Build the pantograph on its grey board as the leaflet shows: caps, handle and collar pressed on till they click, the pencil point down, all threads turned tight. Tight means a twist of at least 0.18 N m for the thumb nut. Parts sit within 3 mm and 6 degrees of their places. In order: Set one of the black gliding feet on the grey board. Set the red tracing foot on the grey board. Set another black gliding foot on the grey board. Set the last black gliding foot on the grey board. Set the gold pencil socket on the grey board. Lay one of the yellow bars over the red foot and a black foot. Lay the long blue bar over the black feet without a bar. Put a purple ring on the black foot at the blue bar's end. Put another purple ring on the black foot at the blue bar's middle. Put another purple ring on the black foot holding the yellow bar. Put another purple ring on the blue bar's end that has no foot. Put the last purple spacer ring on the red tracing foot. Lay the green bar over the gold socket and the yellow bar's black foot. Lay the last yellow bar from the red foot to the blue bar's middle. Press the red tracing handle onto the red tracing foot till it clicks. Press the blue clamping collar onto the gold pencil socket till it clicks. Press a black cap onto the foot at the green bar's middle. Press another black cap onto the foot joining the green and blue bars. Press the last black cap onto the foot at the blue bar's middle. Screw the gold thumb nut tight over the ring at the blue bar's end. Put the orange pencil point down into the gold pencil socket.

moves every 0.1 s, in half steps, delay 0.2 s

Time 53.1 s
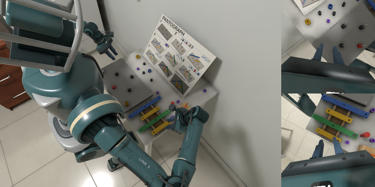C560 R526715327450586507513499599031e523661255 L451709441550586489481499402031e352638456

R487510510500428500500e527518558 L450492590500456500500
R490510509500436500500e529496549 L466496559500470500500
R492508508500446500500e527484542 L483496534500482500500
R496504505500466500500e519484528 L493498517500492500500
R497502503500482500500 L498500506502496501500
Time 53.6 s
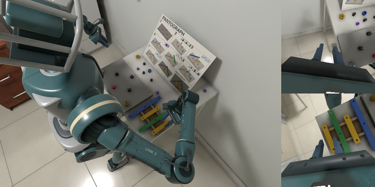C560 R523718329456587476451500587031e530664270 L440707462550586507516499401031e341638446

R497502501500490500500 L499500502
hold
hold
R500504500
R500528500
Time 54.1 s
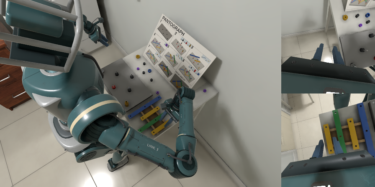C560 R523718330459587472443500582031e531663272 L439707463550586509518500402031e341638446

R502552501
R502554501
R501540498499500497500
R500524500
R500510500
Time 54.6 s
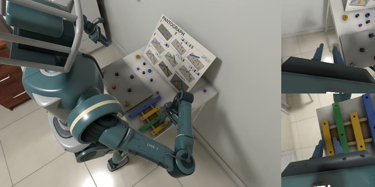C560 R523729330459587471443500582031e530667273 L439707463550586509518500402031e341638446

hold
hold
hold
R500500500500500500485
hold
hold
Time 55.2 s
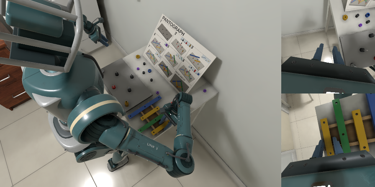C560 R523730330460587471443501582030e530667274 L439707463550586509518500402031e341638446

hold
hold
R500500500500500500493
R500486500500500500504
R500460500
R496440505500502500500
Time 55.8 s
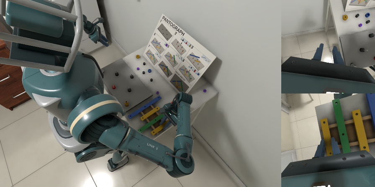C560 R523729330460587471443501582021e530667273 L439707463550586509518500402031e341638446

R487432510500506500500e512468497
R467446527499514502500e515470506
R436474553499528502500e510494522
R415496570500538500500
R411502575502540501500
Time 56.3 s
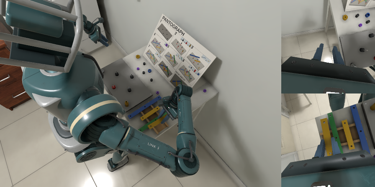C560 R515715336456587476453501588021e533661275 L439707463550586509518500402031e341638446

R413502576502540501500
R414502574502540501500
R414502574502540501500
R411504575502542501500
R416504573500540500500
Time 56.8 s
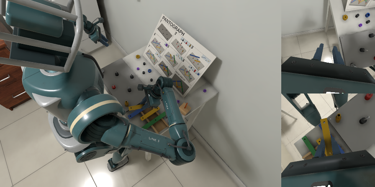C560 R490716357451587495489500599021e532670286 L439707463550586509518500402031e341638446

R422502569500538500500
R434500556502532501500
R461500535502520501500
R479500519500510500500
R492502509500504500500
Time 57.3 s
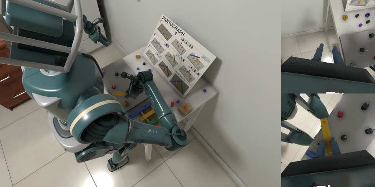C560 R471716373451587510520500598021e529678300 L439707463550586509518500402031e341638446

R497502503
hold
R500500500
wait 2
R496502514500502500500
R492504529
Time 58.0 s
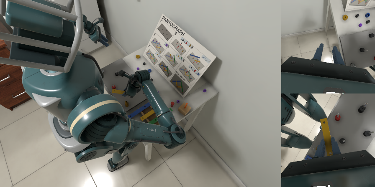C560 R470716374451586511522500598021e529679301 L439707463550586509518500402031e341638446

R487504545
R487506551
R486506546501502498500
R490506537
R494506524
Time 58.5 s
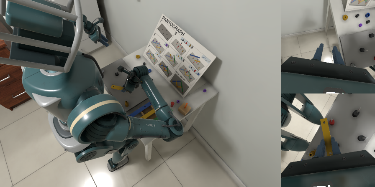C560 R467718385451587511523500597021e526681312 L439707463550586509518500402031e341638446

R497506512
R498506504
R499506502
hold
hold
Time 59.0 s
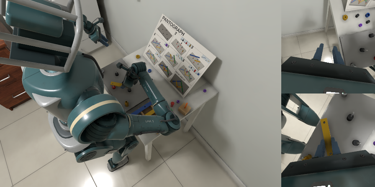C560 R466719389452587512523499597021e525681315 L439707463550586509518500402031e341638446

hold
R500502500
R498504499500498500500
R498506499
R500506500
R500506500
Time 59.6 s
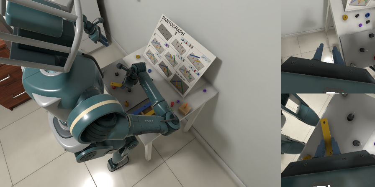C560 R466720389452587512523499597021e525682316 L439707463550586509518500402031e341638446

R501508498
hold
R500502500
hold
hold
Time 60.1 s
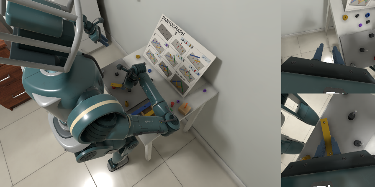C560 R466722389452587512523499597021e524682315 L439707463550586509518500402031e341638446

R500504500
R500510500
R500512500
R500512500
R500512500
R500510500
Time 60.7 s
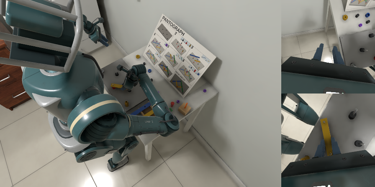C560 R466724389452587512523499597021e524683315 L439707463550586509518500402031e341638446

R500510500
R500510500
R500508500
R500506500
hold
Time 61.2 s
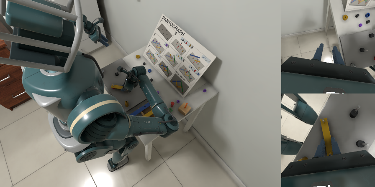C560 R466727389452587512523499597021e523684314 L439707463550586509518500402031e341638446

R502502501498500499500
hold
hold
R500502500501500498511
hold
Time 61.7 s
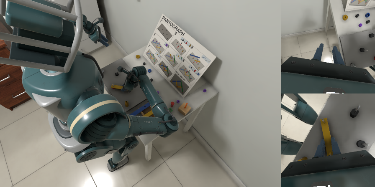C560 R466727389451587511522500597021e523684315 L439707463550586509518500402031e341638446

hold
hold
R500494500
R500474500
R501452498499498502500
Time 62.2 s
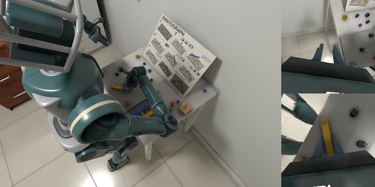C560 R466727389452587511522500597032e523684315 L439707463550586509518500402031e341638446

R507442490499494502500
R518446477500484500500
R544472449500462500500
R569500421499442502500
R582512407499432502500
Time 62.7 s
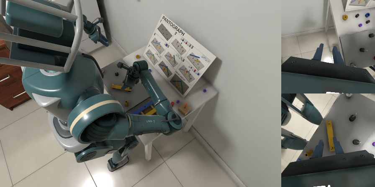C560 R471715383450587504507500600032e528677313 L439707463550586509518500402031e341638446

R582512407498432499500
R573512416498438499500
R563510431500448500500
R542508453498466499500
R522504475498482499500
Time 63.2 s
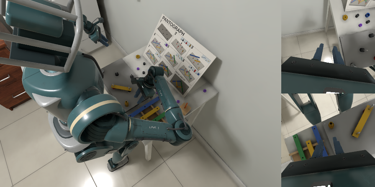C560 R491718360456587476450499587032e534670300 L439707463550586509518500402031e341638446

R512502488500490500500
R506502496500496500500
R503502499
hold
hold
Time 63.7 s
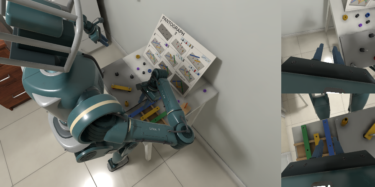C560 R495718356459587471443500582032e534669299 L439707463550586509518500402031e341638446

R500528500
R500554500
R498554499
R501538498
R500524500
R498512499
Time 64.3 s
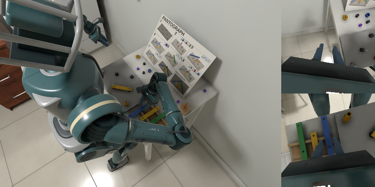C560 R495728356459587471443500582032e532673298 L439707463550586509518500402031e341638446

hold
hold
hold
R502500501500500500483
hold
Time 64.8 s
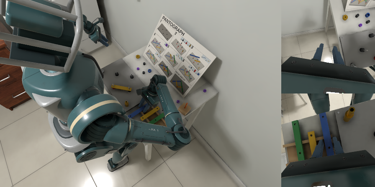C560 R495730356459587471443500582032e532674298 L439707463550586509518500402031e341638446

hold
hold
R500486500
R500460500500500500493
R496440505498502499504
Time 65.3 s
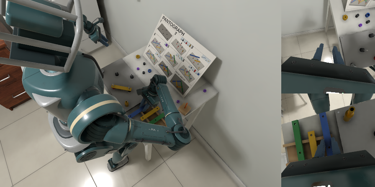C560 R495729356459587471443500582021e532673298 L439707463550586509518500402031e341638446

R489432510498504499500
R471446531500514500500
R445476561500528500500
R427496582500538500500
R423504587502540501500
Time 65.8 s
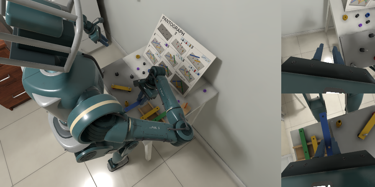C560 R488716363457587476453501588021e533670305 L439707463550586509518500402031e341638446

R426504586502540501500
R426504586502542501500
R425504587503542499500
R425504587501542498500
R428504585500540500500
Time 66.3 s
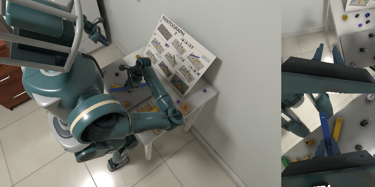C560 R467716387451587494490501599021e526677323 L439707463550586509518500402031e341638446

R433504578502536501500
R447504562503530499500
R466502542503520499500
R483502523500510500500
R493502510500506500500
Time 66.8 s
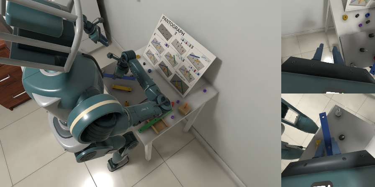C560 R451717406451587509519500598021e516680337 L439707463550586509518500402031e341638446

R498500504
hold
R500500500
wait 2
R498500510
R497502523
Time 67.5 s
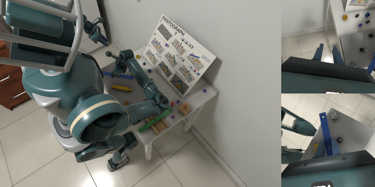C560 R450717407452587511522500598021e515680338 L439707463550586509518500402031e341638446

R496504533
R497504538
R496504535502502501500
R497506527
R497506516
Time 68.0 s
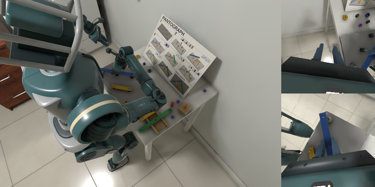C560 R449718416451587511522500597021e511679344 L439707463550586509518500402031e341638446

R499506508
R500506504
hold
R500502500
hold
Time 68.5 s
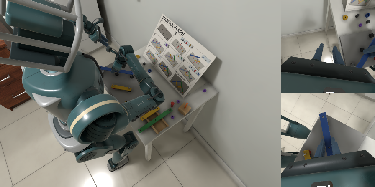C560 R449720418451587512523500597021e510679345 L439707463550586509518500402031e341638446

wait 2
R501502498
R501504498498500499500
R500506500
R500506500
R500506500
R500508500
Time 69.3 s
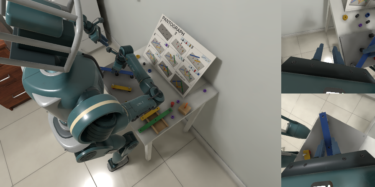C560 R449721418452587511523501597021e509679345 L439707463550586509518500402031e341638446

hold
hold
hold
R500504500
R500508500
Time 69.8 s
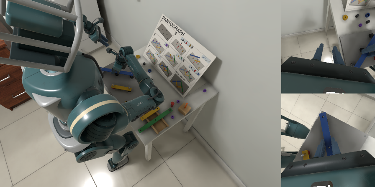C560 R449722418452587511523500597021e509679345 L439707463550586509518500402031e341638446

R500510500
R500510500
R500510500
R500510500
hold
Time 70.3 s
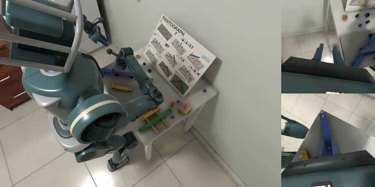C560 R449724418452587511523501597021e509680345 L439707463550586509518500402031e341638446

R500504500
R500502500
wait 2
R500502500
R500506500
R500508500
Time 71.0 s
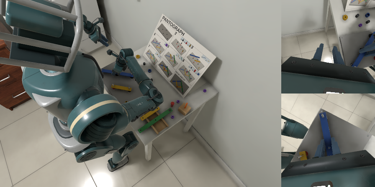C560 R449726418452587511523501597021e508681345 L439707463550586509518500402031e341638446

R500508500
hold
R500502500
hold
hold
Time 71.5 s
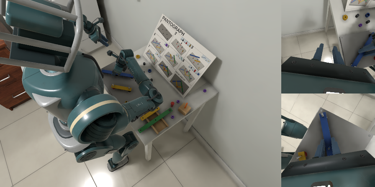C560 R449727418451587511523500597021e508681344 L439707463550586509518500402031e341638446

R500502500500500500511
hold
hold
hold
R500484500
R500458500
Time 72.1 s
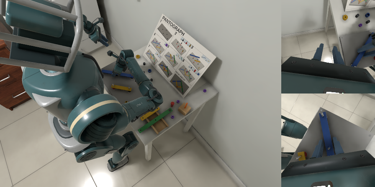C560 R449727418451587511523500597032e508681344 L439707463550586509518500402031e341638446

R519448491498506499500e520488494
R552456477498514499500
R585470465500524500500
R604484456502530501500
R613492451500534500500
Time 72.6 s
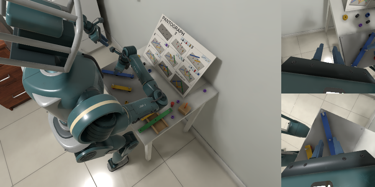C560 R460716414453587516533501594032e517679337 L439707463550586509518500402031e341638446

R616492450500534500500
R617492451500534500500
R617494451500534500500
R617494451500534500500
R617492451500534500500
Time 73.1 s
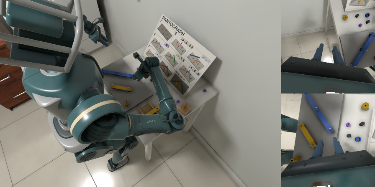C560 R492714400461587531562500578032e530676310 L439707463550586509518500402031e341638446

R618492449500534500500
R616494450500532500500
R620494450498534499500
R620492450500534500500
R618492449500534500500
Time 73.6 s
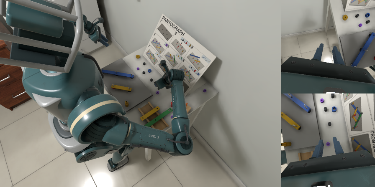C560 R525712385473587542584500554032e533670288 L439707463550586509518500402031e341638446

R619492447500534500500
R620494454500534500500
R623498462500536500500
R625506484501540498500 L500500500
R624520517499544497500
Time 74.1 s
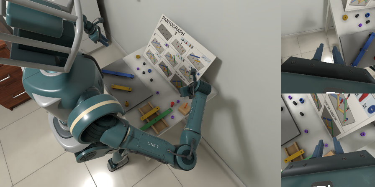C560 R559711372488587549597501523032e533665278 L439707463550586509518500402031e341638446

R607530544498542499500
R588534562500536500500
R564530558501528498500
R537522540499518497500
R519510521499510497500
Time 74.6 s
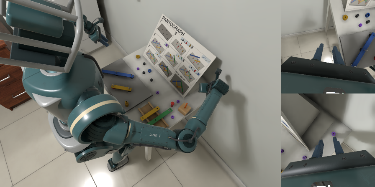C560 R587718383505587550599501488032e535667298 L439707463550586509518500402031e341638446

R508504512
R501502507
hold
hold
hold
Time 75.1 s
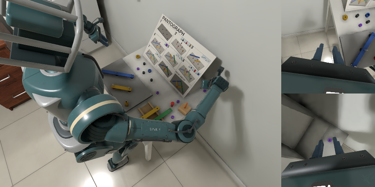C560 R589719386508587549599500483032e535667302 L439707463550586509518500402031e341638446

hold
R501520503
R504540506500502500500
R502548510 L500500500
R502546510
R501534507
R501520503
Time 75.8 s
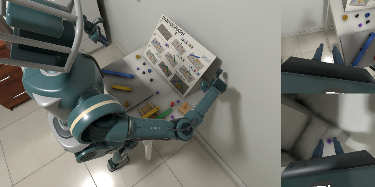C560 R590728387509587549598500483032e534670307 L439707463550586509518500402031e341638445

R502510501
R502504501
hold
hold
hold
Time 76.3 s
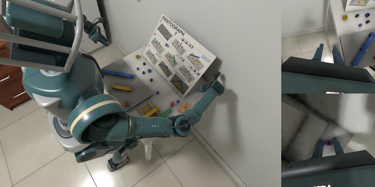C560 R590732388509587549598500482032e533670309 L439707463550586509518500402031e341638445

R500500500500500500482
hold
hold
hold
hold
hold
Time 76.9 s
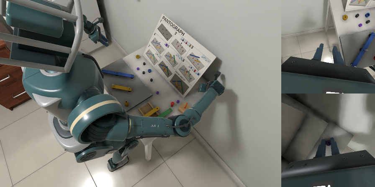C560 R590732388509587549598500482017e533670309 L439707463550586509518500402031e341638445

R499490493500500500496
R499472482
R496464455
R484470421
R459470408
R431458422
